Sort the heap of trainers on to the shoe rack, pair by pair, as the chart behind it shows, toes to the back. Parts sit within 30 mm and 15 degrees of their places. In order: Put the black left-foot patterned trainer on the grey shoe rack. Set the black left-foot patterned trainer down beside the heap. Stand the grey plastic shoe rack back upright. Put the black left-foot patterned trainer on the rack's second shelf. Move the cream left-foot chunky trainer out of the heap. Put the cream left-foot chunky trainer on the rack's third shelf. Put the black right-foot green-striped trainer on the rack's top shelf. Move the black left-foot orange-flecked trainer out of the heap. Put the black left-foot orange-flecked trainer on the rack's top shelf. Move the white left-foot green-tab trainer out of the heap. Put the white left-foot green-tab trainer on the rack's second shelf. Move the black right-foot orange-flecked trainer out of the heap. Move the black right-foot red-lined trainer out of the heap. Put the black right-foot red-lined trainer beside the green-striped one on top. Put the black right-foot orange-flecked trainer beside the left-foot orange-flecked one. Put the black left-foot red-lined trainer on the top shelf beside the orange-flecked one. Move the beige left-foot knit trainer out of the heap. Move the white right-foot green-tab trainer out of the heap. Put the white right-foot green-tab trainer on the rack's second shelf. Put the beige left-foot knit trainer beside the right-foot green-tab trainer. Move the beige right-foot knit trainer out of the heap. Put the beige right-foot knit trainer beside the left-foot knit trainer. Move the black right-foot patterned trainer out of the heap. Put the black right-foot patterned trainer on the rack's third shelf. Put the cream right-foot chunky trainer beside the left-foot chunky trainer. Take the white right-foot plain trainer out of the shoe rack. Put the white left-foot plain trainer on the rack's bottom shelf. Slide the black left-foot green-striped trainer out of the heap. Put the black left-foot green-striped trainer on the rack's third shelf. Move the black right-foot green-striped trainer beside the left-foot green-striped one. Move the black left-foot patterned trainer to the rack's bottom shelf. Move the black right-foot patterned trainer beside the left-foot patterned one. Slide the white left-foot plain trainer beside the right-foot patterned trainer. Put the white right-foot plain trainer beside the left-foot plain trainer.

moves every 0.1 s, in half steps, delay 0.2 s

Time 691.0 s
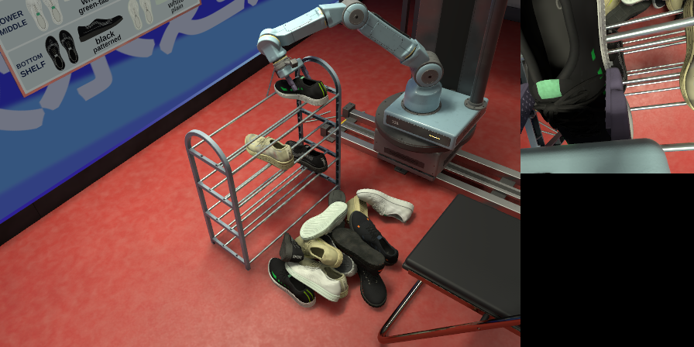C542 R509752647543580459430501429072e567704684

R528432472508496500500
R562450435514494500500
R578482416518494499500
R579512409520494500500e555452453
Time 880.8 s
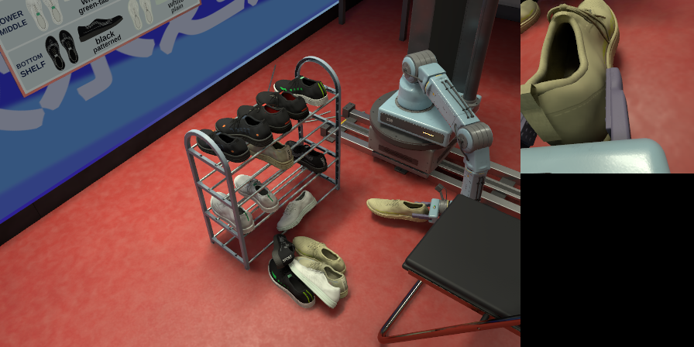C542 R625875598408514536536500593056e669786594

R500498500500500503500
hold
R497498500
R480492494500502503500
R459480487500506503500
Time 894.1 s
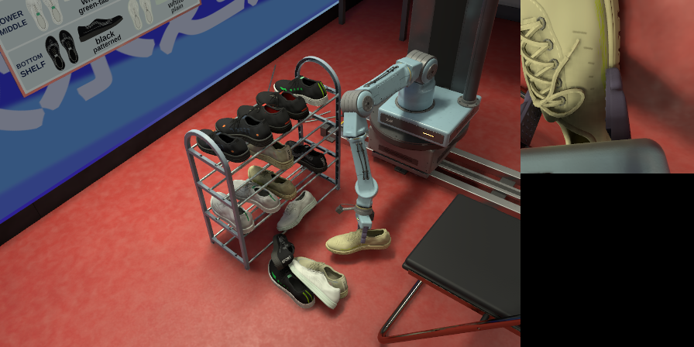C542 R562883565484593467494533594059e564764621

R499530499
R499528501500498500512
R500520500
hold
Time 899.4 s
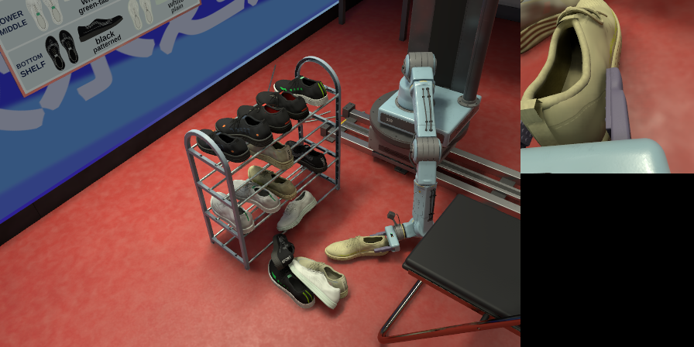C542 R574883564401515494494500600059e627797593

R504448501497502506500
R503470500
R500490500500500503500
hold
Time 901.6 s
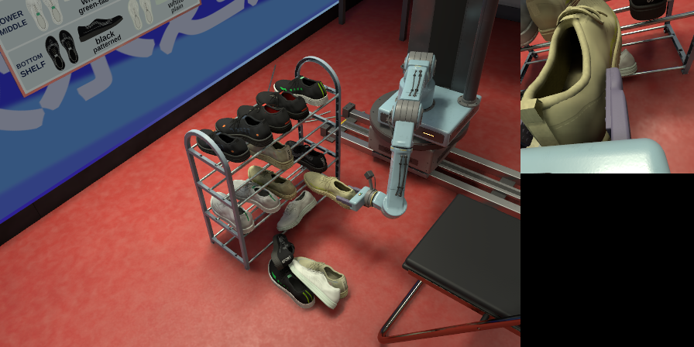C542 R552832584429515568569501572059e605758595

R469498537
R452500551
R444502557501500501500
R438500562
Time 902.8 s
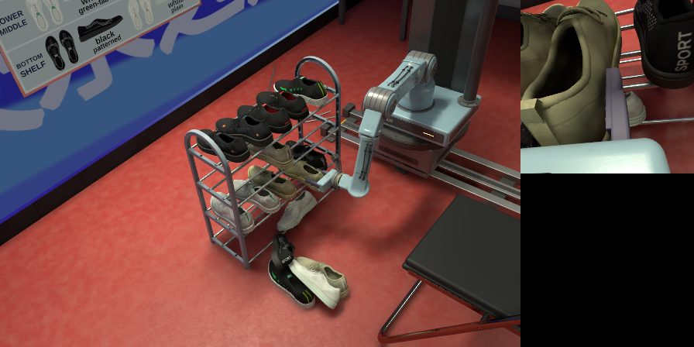C542 R521833616428515567568501573059e579751610

R460506537500500500500
R479516521499500499500
R493524507497500497513
R500518500
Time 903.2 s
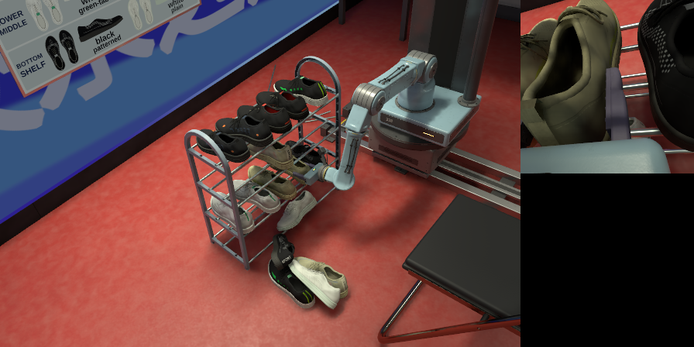C542 R511834626428516567568501573059e573752615

hold
hold
hold
R503502503
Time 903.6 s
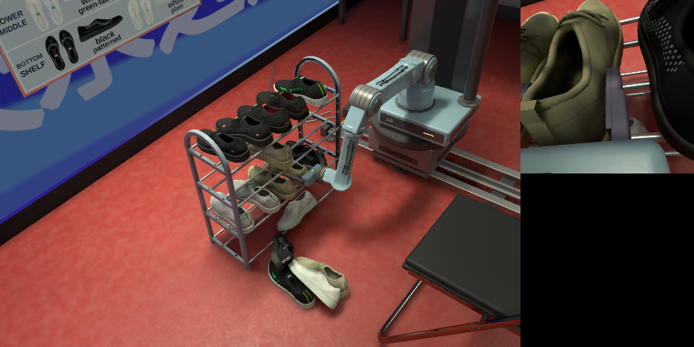C542 R511837626428518567568501573072e572754615

R504502504
R504500504
hold
hold
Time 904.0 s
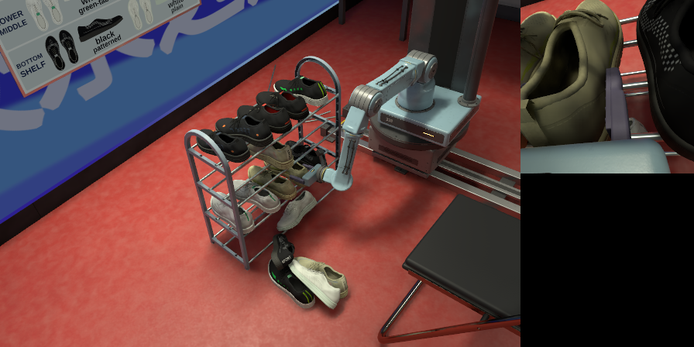C542 R511837627428517567568501573072e572753615

hold
hold
R517496483
R538490465
R555486448e534488474
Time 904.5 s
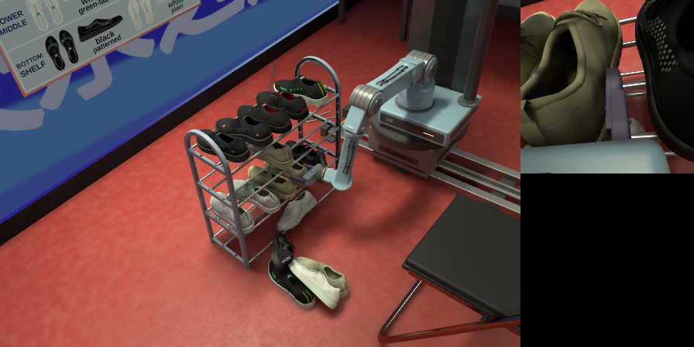C542 R513837626428517567568501573072e573753614

R556490440501496499500
R538506425513480496500
R515522414525464491500
R490532417531454489500
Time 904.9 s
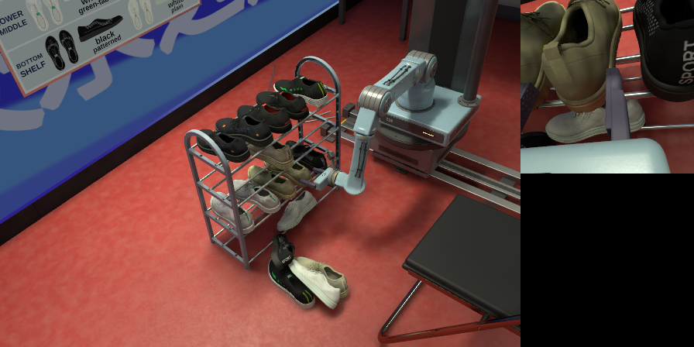C542 R523835615426517565566500575072e579751610

R472534424533450487500
R459536431534448489500e510542490
R456536436534448489500e500536497
R453536442533448487500e490528504
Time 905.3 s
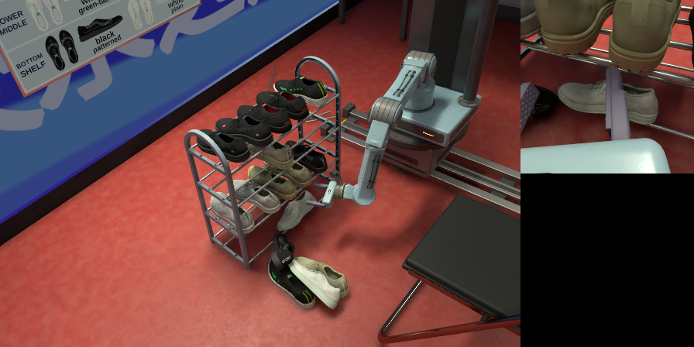C542 R518843595407511536532473591072e589762602

R450536442533448487500
R449540446535448487500
R452536446535448487500
R456540448533448487500
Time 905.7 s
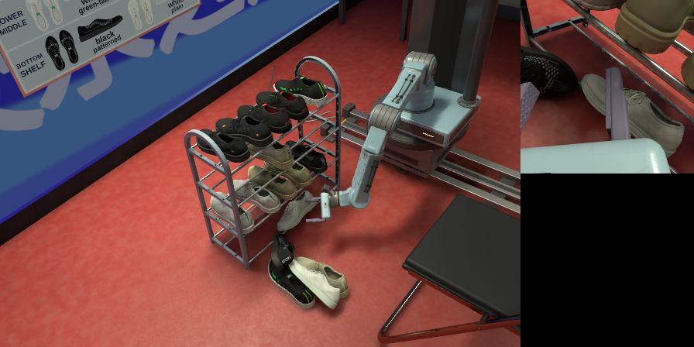C542 R508850583401515502494449586072e587769603

R459540445533448487500
R466542446534448486500
R474540446533450487500
R486536458524460490500
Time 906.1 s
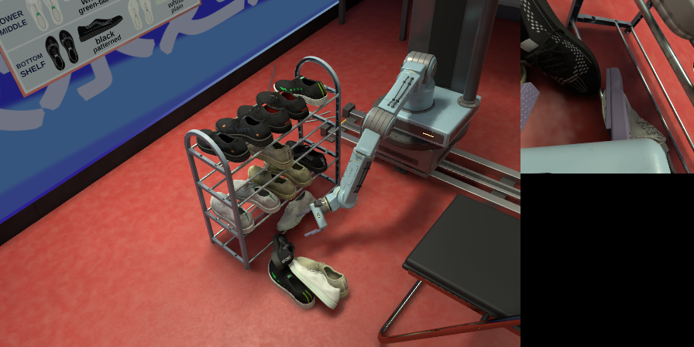C542 R501858572407525474464433565072e583773605

R493530467518472493500e506524500
R497514480510484496500e518516490
Re507506496
R499500501
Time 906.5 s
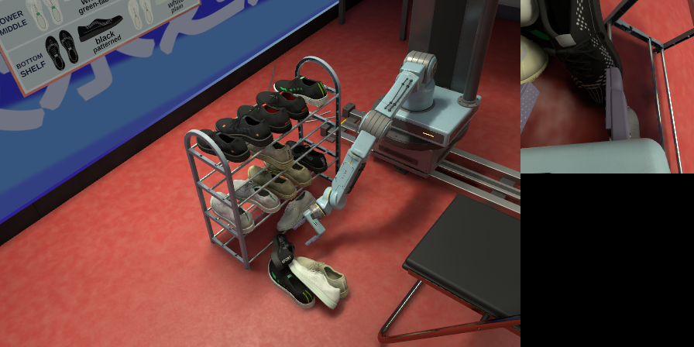C542 R498865563418537456445427540072e582779606

hold
R497502500
R483504489503500500500
R466508477507500501500
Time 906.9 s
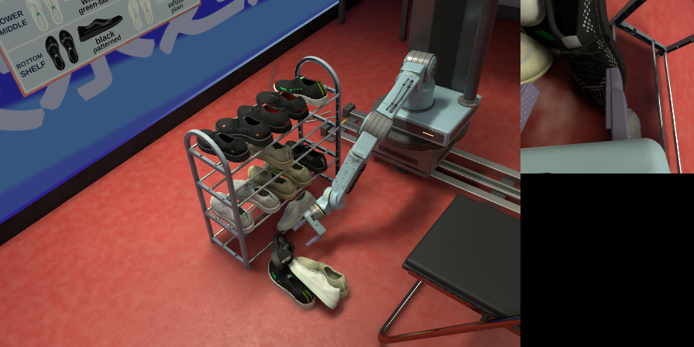C542 R498865563418537456445427541072e581779607

R458514472
R456518473503498500500
R462518476
R467516482500500500500
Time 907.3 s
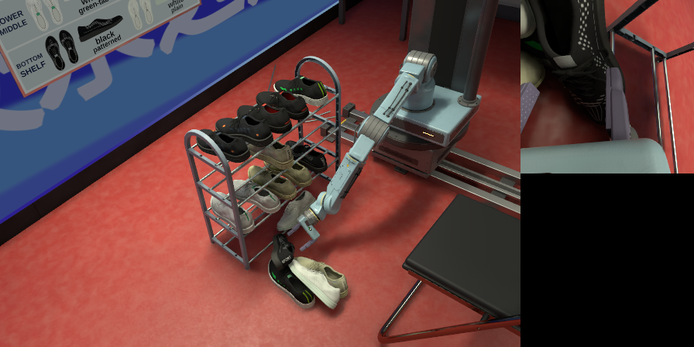C542 R491867558418538457445425538072e579785609

R470514485
R473514487500500500491
R489512489
R501512493500500500477
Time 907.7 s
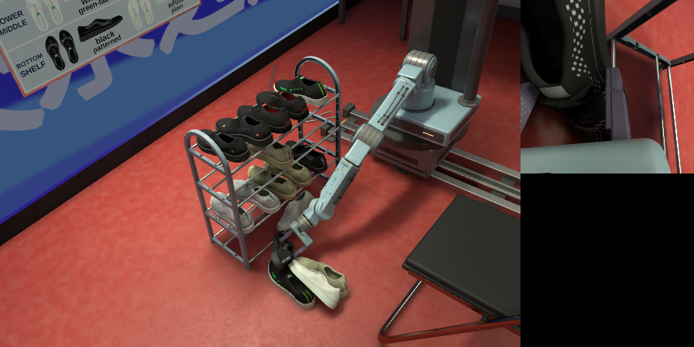C542 R484870555418538457445425538072e576799616

R506506494
R506506497
R503502497500498500490
R500500497500498500490
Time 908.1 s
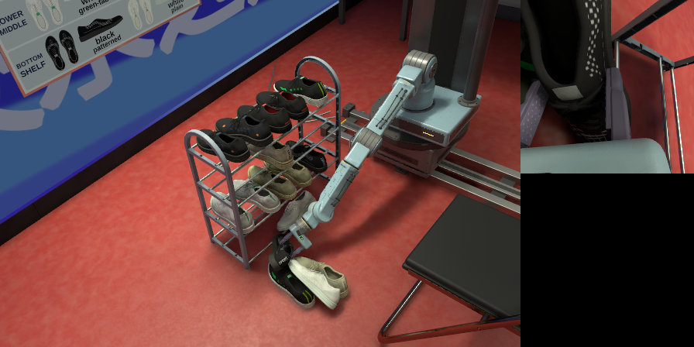C542 R483872553418539457445425537058e576806619

R499488499499502501490
R500468500499504504490
R503446500500504511500
R503434503500508520500
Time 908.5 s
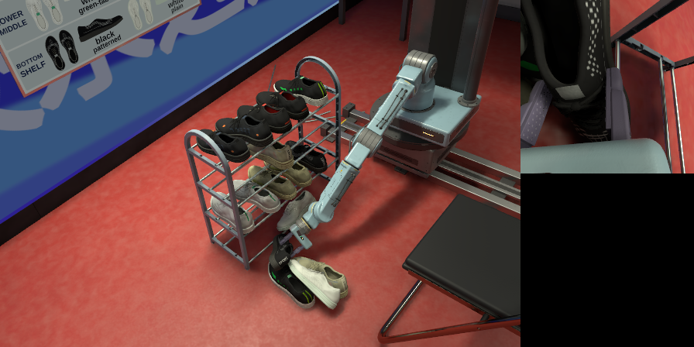C542 R484870553417537458446425538054e576803617

R504434501500510523500
R504440501501510521500
R501458501501508516500
R501480501
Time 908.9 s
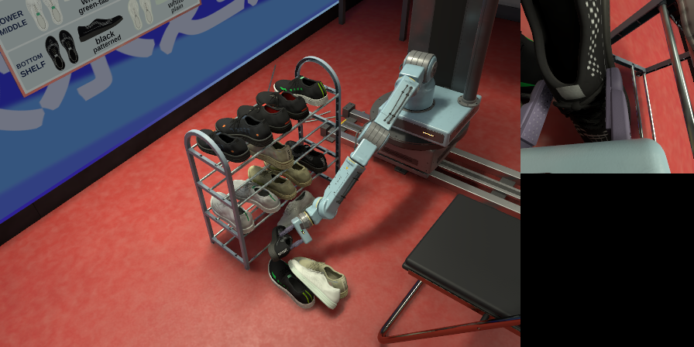C542 R485857553411525463460417540054e581792609

hold
R501498499499500501500
hold
hold
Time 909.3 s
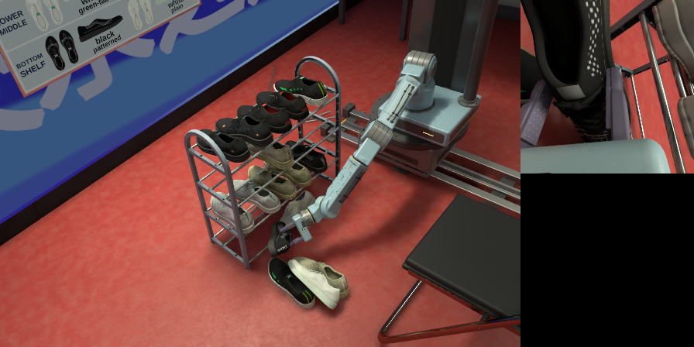C542 R485854553409522465464416541054e582791608

hold
R521488499506498497500
R544474496516496493500e525426466
R569464496528492486500
R585472503538488479500
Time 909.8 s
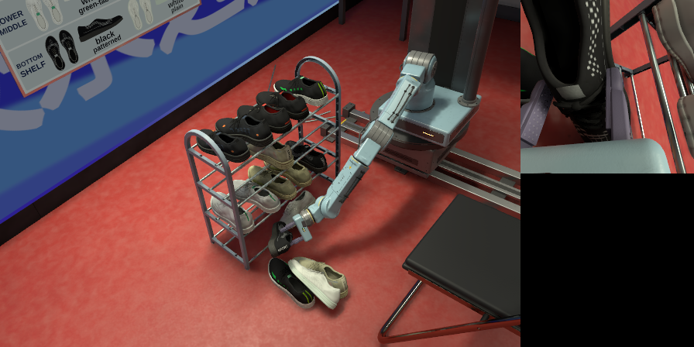C542 R488853553410525464462415538054e586783604

R591480505545482474500
R583496513549480470500
R576510520548478469500
R569520524547474467500
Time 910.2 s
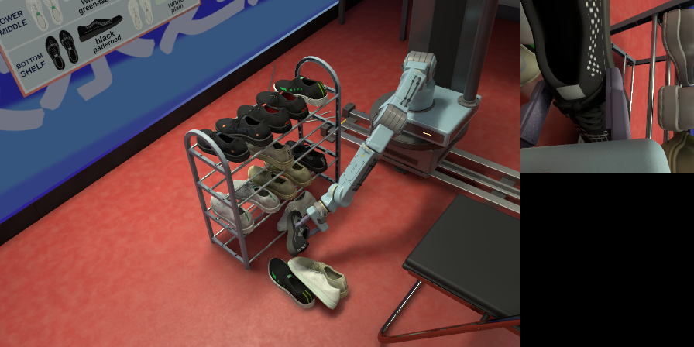C542 R505848554420549466446416508054e595761599

R562528528542472466500
R558534532541470465500
R555540538540466463500
R554540539535464462500e465486521
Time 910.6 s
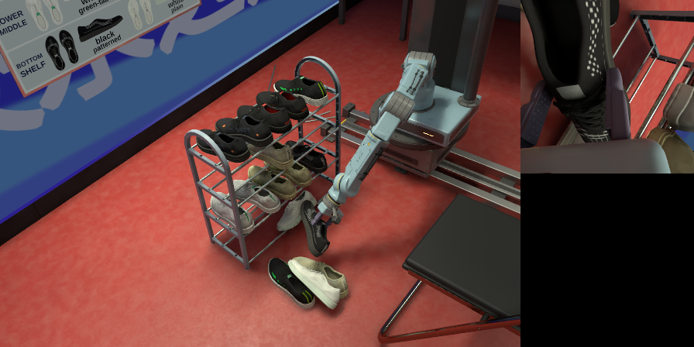C542 R520853559441576473430435470054e595751600

R551542542531462460500e460496523
R551542542527460459500e452506526
R548542545523458458500e449512528
R547538544518458456500e451522527
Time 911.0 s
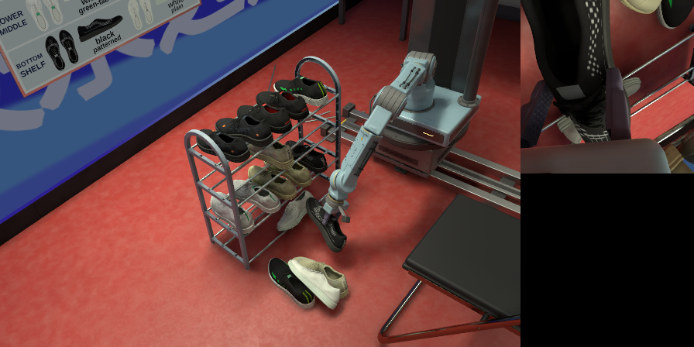C542 R531862567471594483429467438054e587750605

R547536544513456456500e451526530
R547532541510456456500e451530533
R547526535506456458500
R544526530503458458500
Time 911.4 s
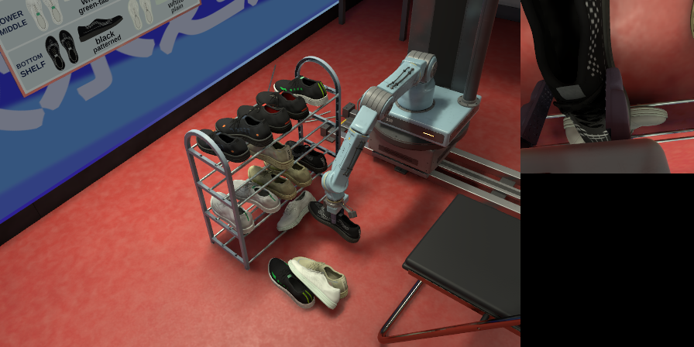C542 R541870576506599491447495415054e576755611

R531542520501470470500
R516560510499484484500
R507556501500494494500
R501544501
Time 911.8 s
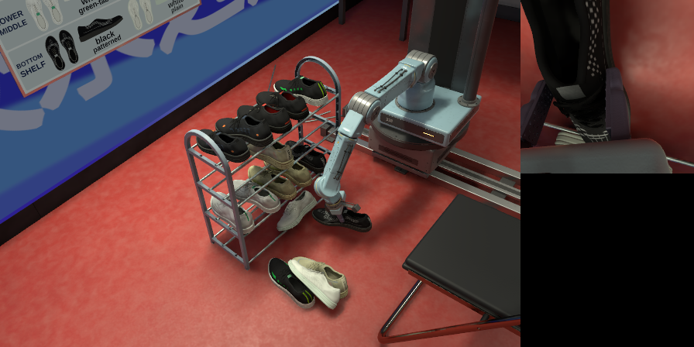C542 R549878581532595498471508405054e570767615

R500534500500500500500
R499530501500500500518
R500518500
R500506500
